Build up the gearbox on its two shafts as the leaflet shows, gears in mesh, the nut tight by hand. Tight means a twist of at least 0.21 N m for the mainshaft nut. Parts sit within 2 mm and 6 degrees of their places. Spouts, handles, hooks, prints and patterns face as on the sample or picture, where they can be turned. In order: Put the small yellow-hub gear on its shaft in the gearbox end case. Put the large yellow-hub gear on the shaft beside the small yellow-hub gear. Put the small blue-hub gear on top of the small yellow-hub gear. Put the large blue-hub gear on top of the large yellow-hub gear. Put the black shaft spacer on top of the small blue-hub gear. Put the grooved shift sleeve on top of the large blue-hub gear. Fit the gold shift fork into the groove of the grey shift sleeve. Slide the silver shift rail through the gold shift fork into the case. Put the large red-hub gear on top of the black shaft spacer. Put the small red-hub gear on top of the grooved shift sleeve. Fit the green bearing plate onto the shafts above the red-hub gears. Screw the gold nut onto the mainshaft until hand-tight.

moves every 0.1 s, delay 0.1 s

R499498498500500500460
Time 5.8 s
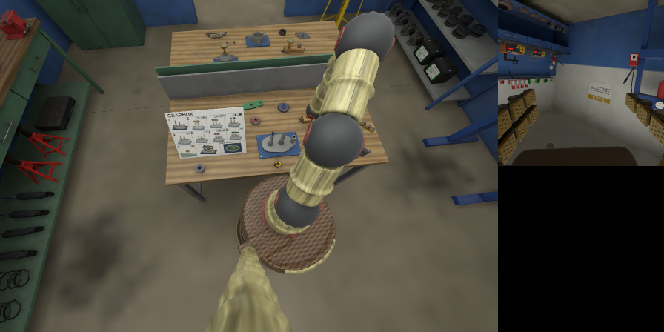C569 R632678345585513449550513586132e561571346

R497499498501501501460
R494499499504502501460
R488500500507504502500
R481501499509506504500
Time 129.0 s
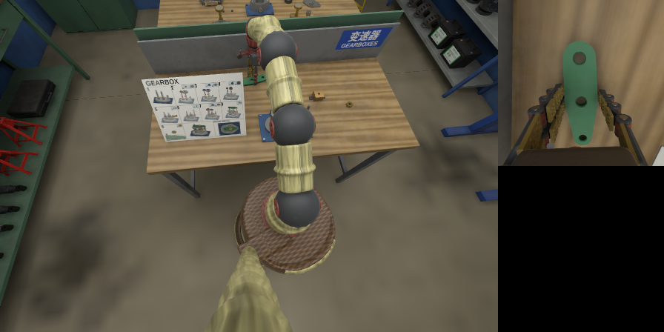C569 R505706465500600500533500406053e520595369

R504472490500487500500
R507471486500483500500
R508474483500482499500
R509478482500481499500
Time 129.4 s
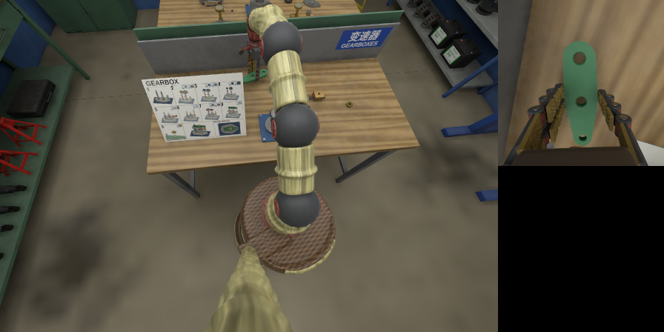C569 R507696462500600501549501413053e521586365

R509480481499481500500
R510483481499481500500
R510484482499481500500
R509485482499481500500
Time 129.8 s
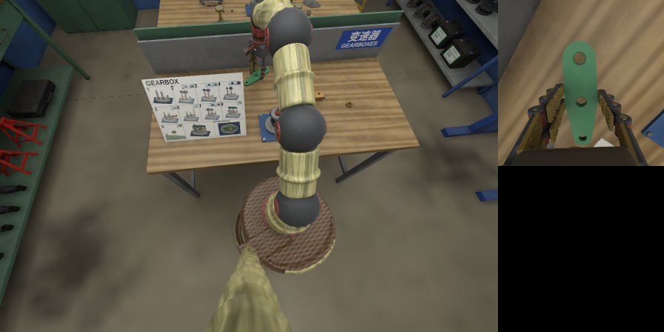C569 R511688455500600501572501431053e523575358

R509486481500481500500
R509486481500481499500
R509486482500481499500
R508488483499482500500
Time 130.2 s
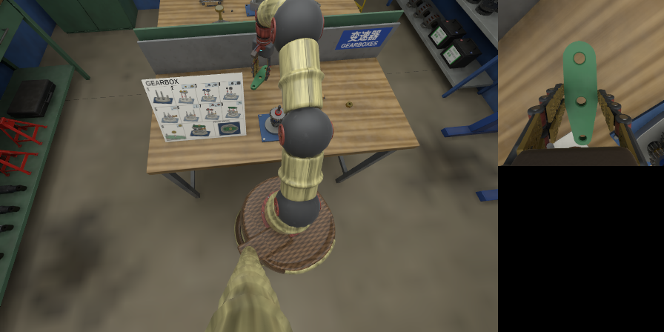C569 R515683447500600501589501455053e526567352

R509489483499482500500
R509489483499481499500
R508489482500481499500
R508489482500481500500
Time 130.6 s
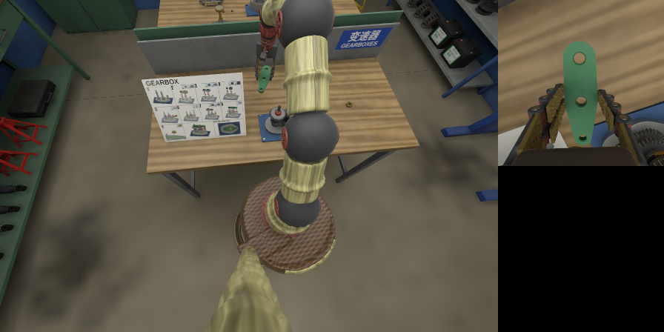C569 R519679441500600500598500482053e528561347

R509489483500481500500
R509490483499481500500
R508490483499481499500
R508490483500481499500
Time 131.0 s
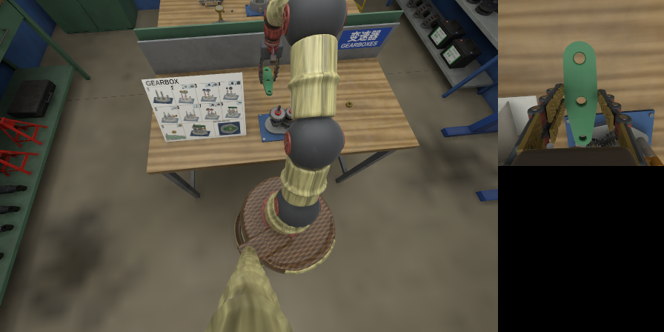C569 R523675434500600500599500511053e530556341

R508490482500482500500
R509491482500482500500
R509491483500481500500
R509491482499481500500
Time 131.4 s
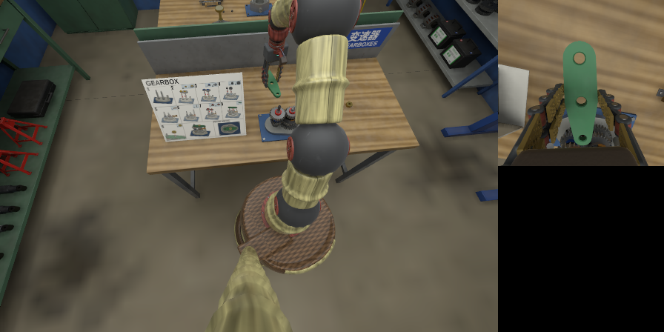C569 R527672427500600501592499539053e531551334

R509491482499481499500
R509491482500481499500
R508490482500481500500
R509490481500481500500
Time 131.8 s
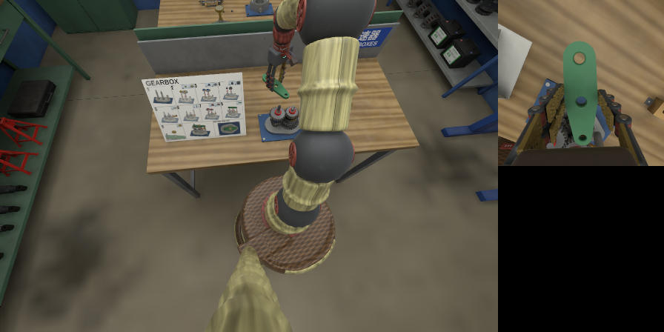C569 R531669420501600501577499564053e533547328

R509491481500481500500
R510492481500481500500
R510492481500482499500
R510491480500482499500
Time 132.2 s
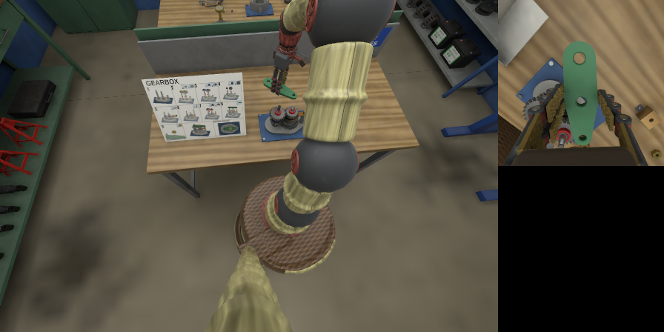C569 R535666412500600501555499584053e535543321

R510491479499481500500
R511491478499481500500
R511491478500481500500
R511491476500481499500
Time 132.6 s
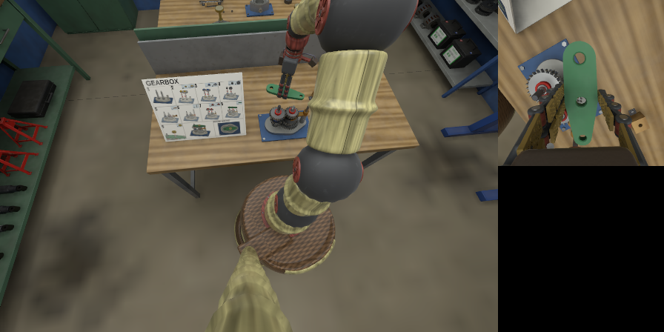C569 R540664404500600501529499596053e536539314

R512492475500481499500
R513493475500483500500
R512493477500485500500
R510496481499488500500
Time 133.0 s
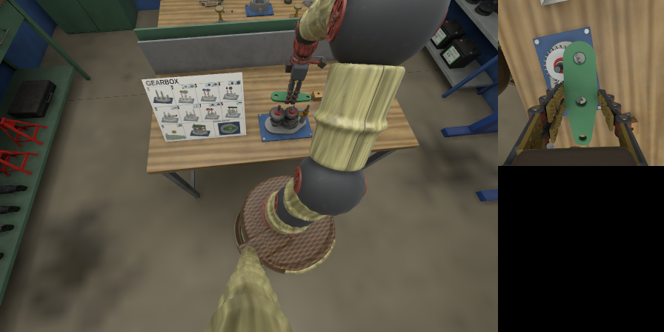C569 R545661394500600502501498600053e538535305

R506498486499492499500
R503499493500496499500
R500498497500499500500
hold
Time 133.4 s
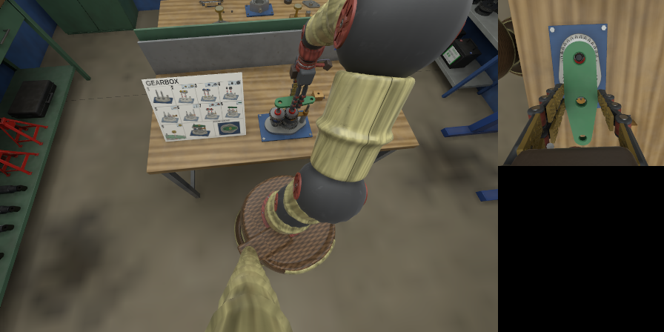C569 R548661389500600502488498599053e538534300

hold
R500502499
R499507499499500500500
R499511499
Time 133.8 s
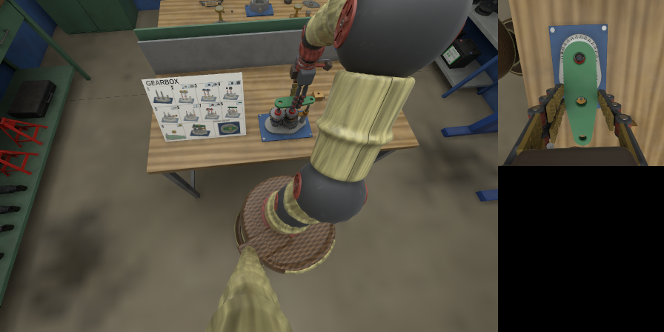C569 R548661389500600501488499599053e538534301

R500511499
R500511498
R500511498
R499511498
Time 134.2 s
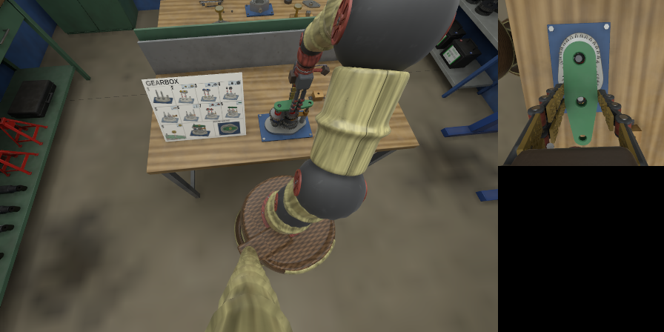C569 R548667388500600500488500599053e539536304

R499510499
R500508499
R500507499
hold
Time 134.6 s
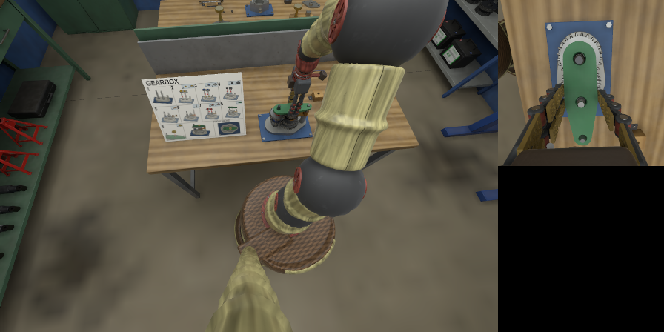C569 R548673388500600500488500599053e539538307

R499499499
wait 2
R499500499500500500513
hold
Re500497504
hold
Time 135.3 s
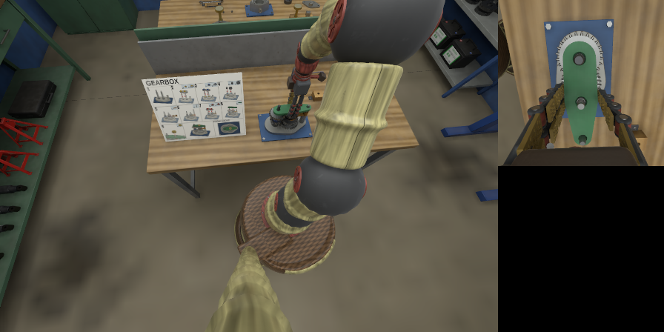C569 R548674389500600500488500599053e539538308

hold
R500498498
hold
hold
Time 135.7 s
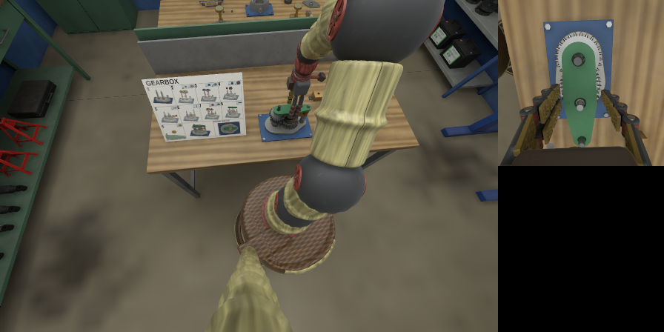C569 R548674389500600500488500599066e539538308

hold
hold
R500490499
R502482499
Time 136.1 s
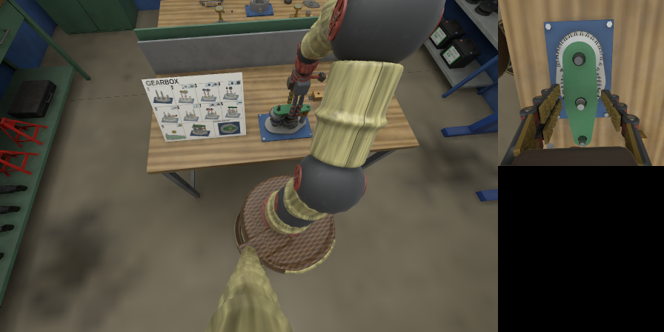C569 R548674388500600500488500599066e539538308

R513475503500501500500
R525475509500502500500
R538483515500502500500
R547496518500502500500
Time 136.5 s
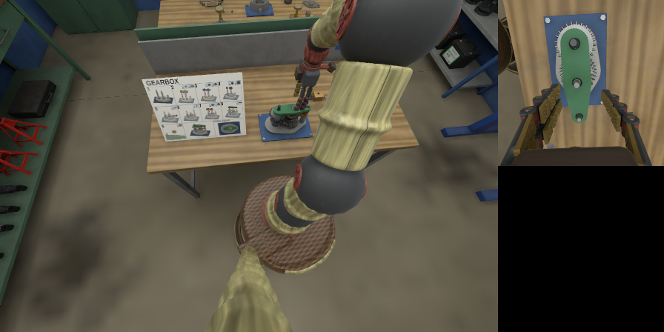C569 R556664392500600500490500599066e541536306

R551504520500503500500
R551508519500503499500
R550511518501503499500
R549512517501503499500
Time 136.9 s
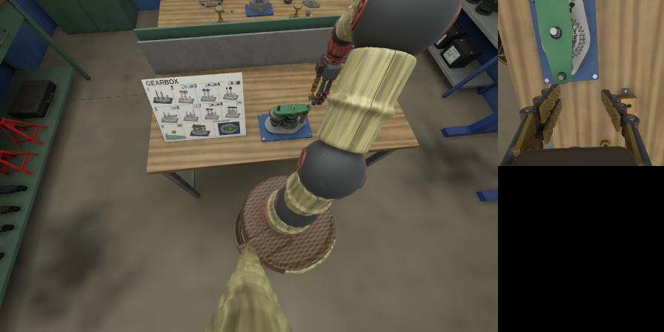C569 R577667400499600500494500600066e549540315

R549514517501503499500
R549516518500503499500
R549517519500503498500
R548518519501503498500
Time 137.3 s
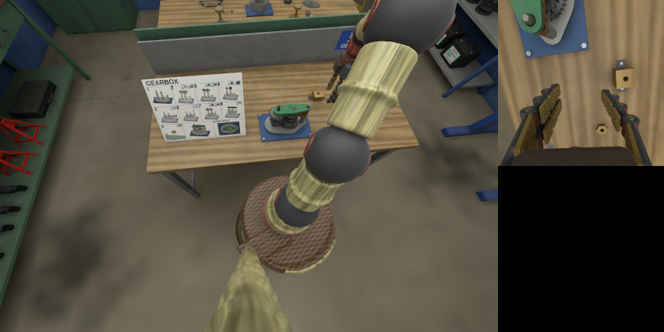C569 R599674409499600499498501600066e560548326

R546520517501503499500
R546521517501503499500
R546522517501503499500
R545523517501503499500
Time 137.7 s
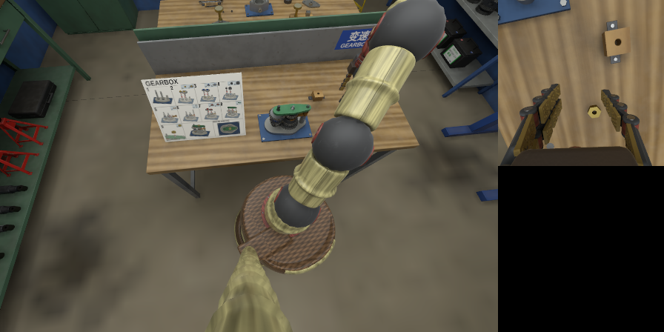C569 R619683417499600500503501600066e572560337

R541524515
R535524513501502498500
R523520509
R512514505501501499500
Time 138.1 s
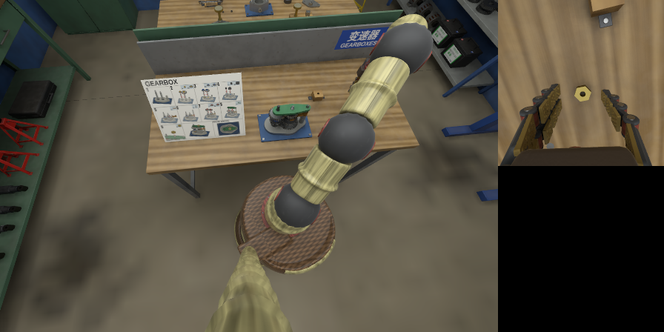C569 R635694423500600499506501600066e582575344

R504507501
R501501499
hold
hold
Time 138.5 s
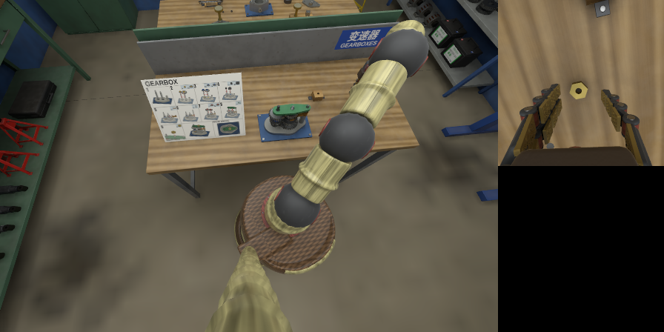C569 R638697424500600500507500600066e585579346

R500500499501502500484
R500502499501505500500
R500503498500508500500
R500504497500509500500
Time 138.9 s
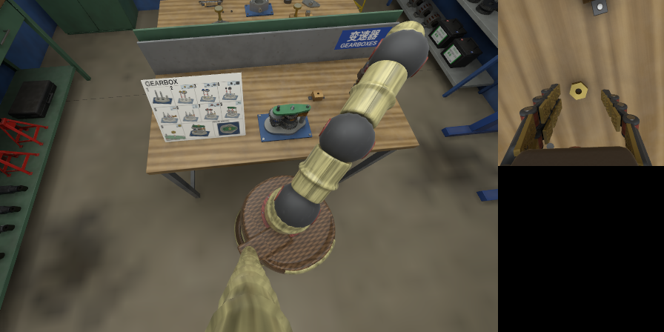C569 R638698424500600501512499599066e585580346

R500505497500510500500
R501505497500511500500
R501505498500512500500
R501505497501511500500
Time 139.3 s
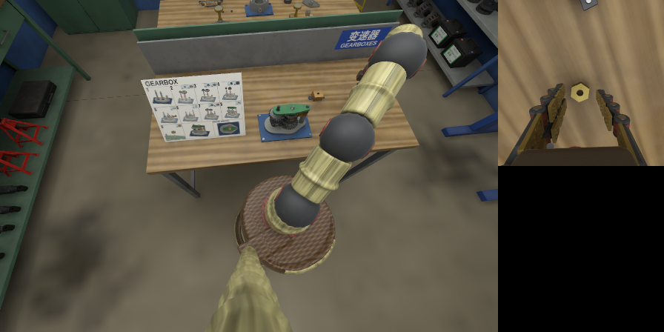C569 R639701424500600500527500596050e586581347

R500505497501509499500
R500506498500507499500
R499508499
R499509499
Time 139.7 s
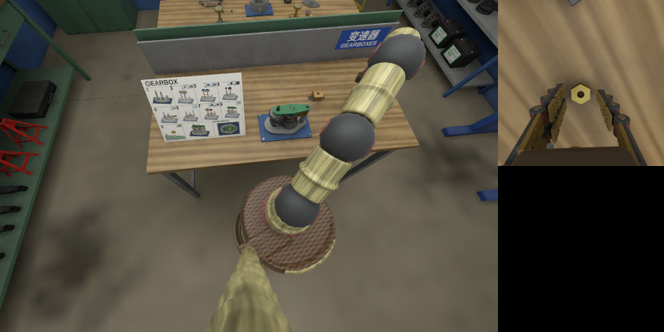C569 R639705423501600500539499592050e586582347

R500505499
R500500498
hold
hold
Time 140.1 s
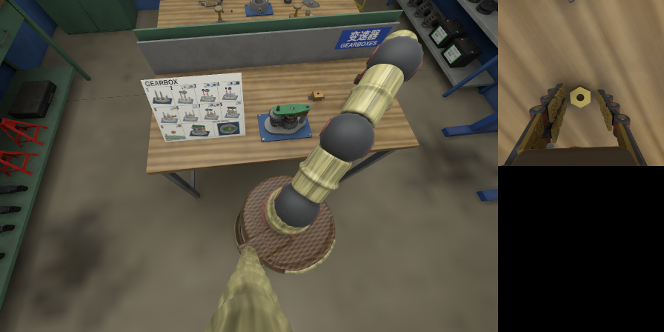C569 R639707423501600500539499592050e587584348

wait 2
R499498499500500500460
R499498499500500500460
R500498498501500500460
R500498498
hold
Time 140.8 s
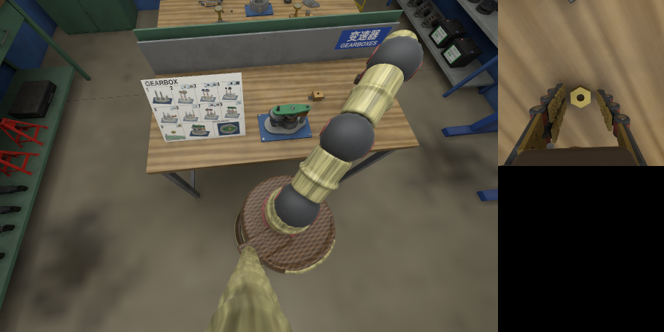C569 R639707423501600500539499592050e587584348

R499498499500500500460
R499498499500500500461
hold
hold
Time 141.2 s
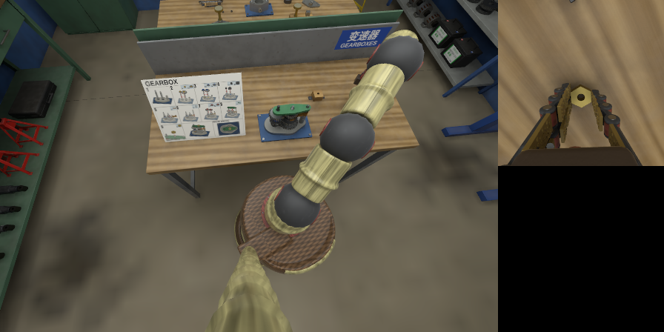C569 R639707423501600501539499592032e587584348

hold
hold
hold
R500490499
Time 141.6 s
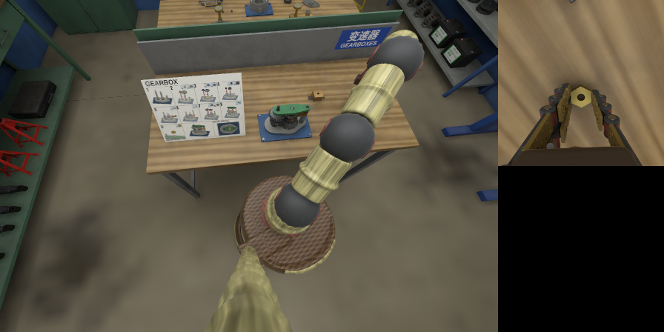C569 R639707423501600501539499592031e587584348

R498482498500499500500
R492470496500496500500
R483464492500492500500
R472462487500488500500
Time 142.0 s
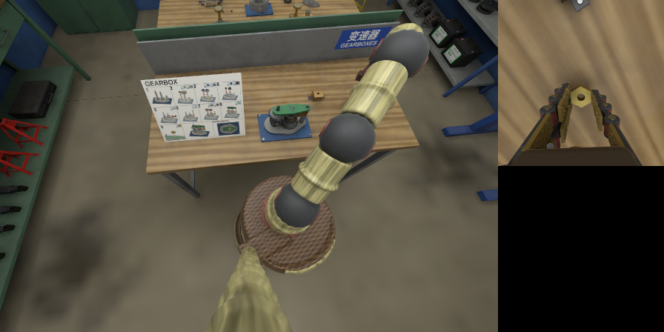C569 R636699422501600501535499594031e585579345

R463465483499486501500
R459469482499484501500
R457472482499483501500
R457476481499482501500
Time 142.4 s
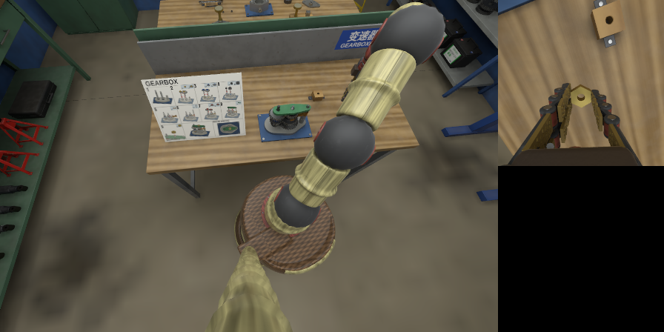C569 R621685416501600501514499599031e575564338

R457477482500481501500
R456479481500481501500
R457480481499481500500
R457482482499481500500
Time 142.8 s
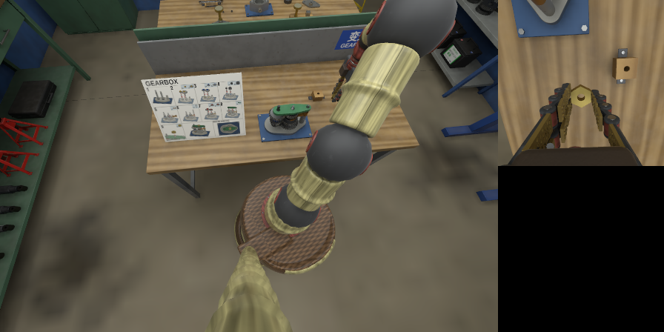C569 R602676408501600502486499599031e564552328

R457483482500482501500
R456484481500482501500
R455483481499481501500
R454484480499481501500
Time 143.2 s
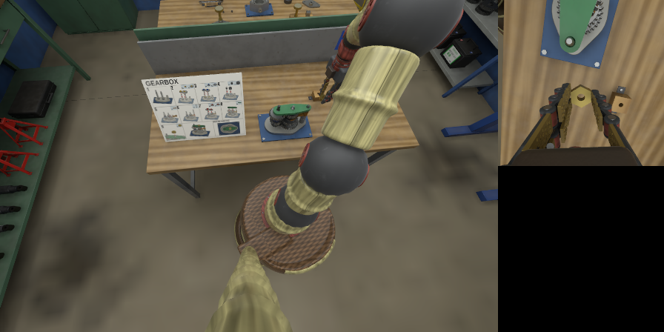C569 R584669400501600502459499591031e553543318

R453484480499482501500
R452485479500483501500
R452486480500484501500
R455489481499486501500
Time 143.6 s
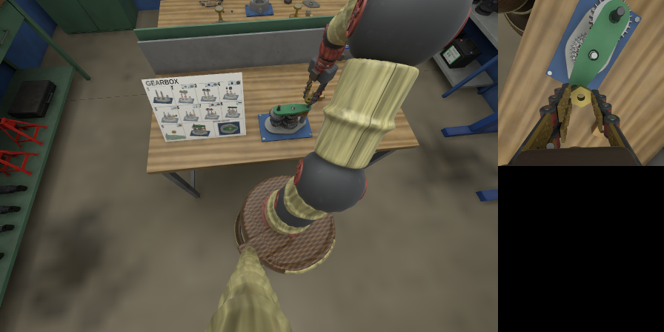C569 R564663392500600502437499577031e544537307

R460491483499488501500
R470495487499492502500
R480498491500495501500
R491499496
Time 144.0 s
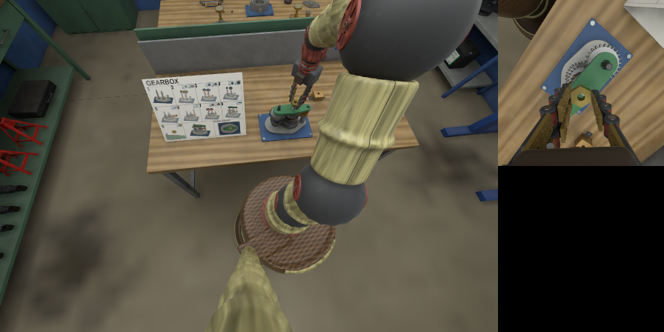C569 R549660386500600501426499567031e539534299

R497498498
R500498499
hold
R501499500
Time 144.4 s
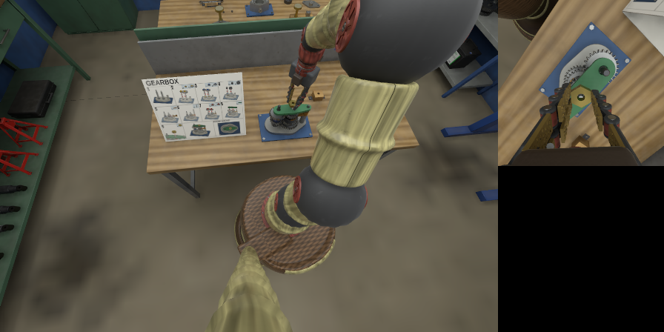C569 R547660385499600501425499566031e538533297

R503501502
R505504504
R506506506499500500500
R506506506
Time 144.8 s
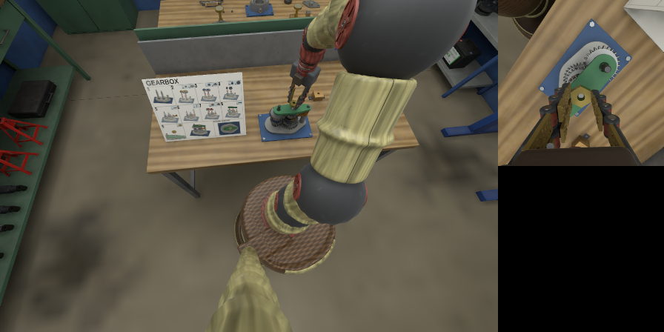C569 R549662387499600501425499566031e538534300

R504505504
R502504500501500500500
R500504498
R499504498
